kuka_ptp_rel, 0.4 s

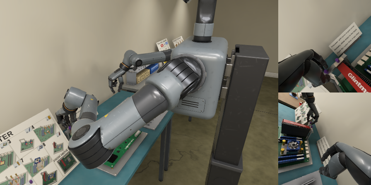R joints 27 71 -39 124 63 -52 12, 533 -185 209, 0 0 -100, 74 67 0, 7, tips 16 30 124, 25 63 125, 6 44 74, -13 40 67. L joints 36 57 -55 111 33 -59 53, 592 164 154, -1 -1 -100, -98 20 1, 20, tips 17 -29 124, 25 -65 125, 6 -65 125, -13 -40 67. Torso joints 778. Base. Camera -33 741 702, 37 -83 -43, -91 -41 0

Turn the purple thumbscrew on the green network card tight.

R: PTP_REL {A1 0.00, A2 0.01, A3 0.00, A4 0.20, A5 -0.19, A6 -0.10, A7 0.22}
R: GRIP(7.5)
L: PTP_REL {A1 -0.60, A2 -3.49, A3 0.34, A4 -0.30, A5 -6.15, A6 -8.22, A7 10.66}
L: GRIP(20.0)
